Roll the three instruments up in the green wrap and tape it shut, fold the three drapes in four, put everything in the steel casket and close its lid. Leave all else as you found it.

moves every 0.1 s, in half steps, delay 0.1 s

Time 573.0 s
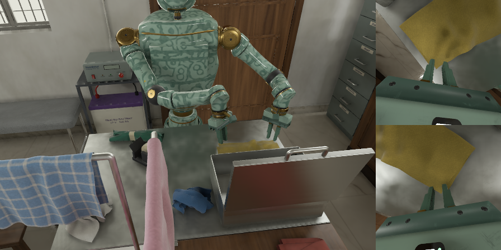C536 R531691473511599489430500429030e458648506 L586691476491599490423500564030e604653551

R497506505514496514500e522454483 L503506506518502485500
R498510502510498511500e514464488 L503508504511502490500
R498512500e507478491 L500514502
R500516502e501486492 L498516502
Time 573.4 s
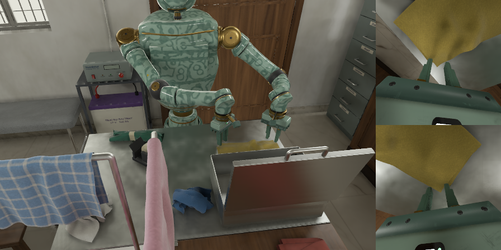C536 R530693473502600498431500427030e463639503 L586693477500600500424500565030e605650545

R498516500500502500500e499486490 L500514500
Re501490494
R500502500502500500500 L500504500
hold
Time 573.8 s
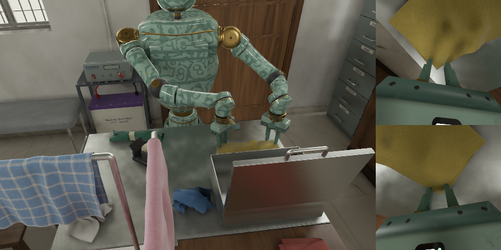C536 R530696473501600498431500428030e463637502 L586696477500600500424500565030e603652546

hold
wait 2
R498500500 L498500502
R498502500 L498502502
R500504502 L500504500
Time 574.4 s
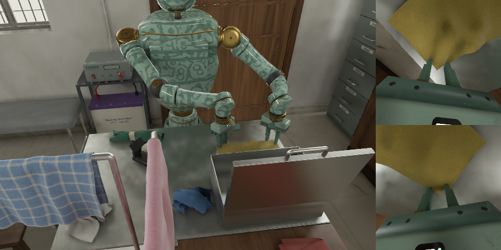C536 R530696473501600499431500428030e463637502 L586696477500600500424500565030e603652546

R500504502 L500504500
R500504500 L500504502
R500506500500500500495 L500504502500500500495
L500504500
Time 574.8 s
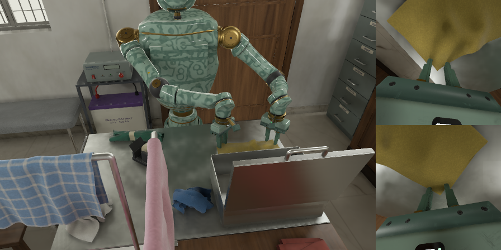C536 R530697473502600499431500428030e463637502 L586697477500600500424500565030e603653546

L500504500502500500495
R498504500500500500495
L500506502502500500497
R500504500502500500497
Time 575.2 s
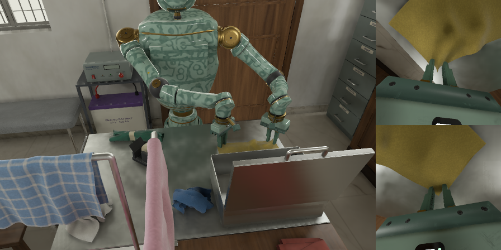C536 R530697473501600498431499428020e463637502 L586697477500600500424500565017e603653546

L498504502
R500504502
R500504502500500500495 L500504500500502502495
hold
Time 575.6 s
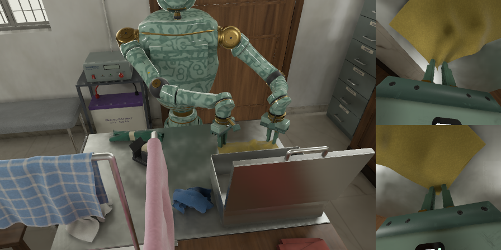C536 R530697473501600498431500428012e463637502 L586697477500600500424500565013e603653546

R498504500502500500497 L500504502500500500497
hold
R498504500500500502497 L500506502502500500497
hold
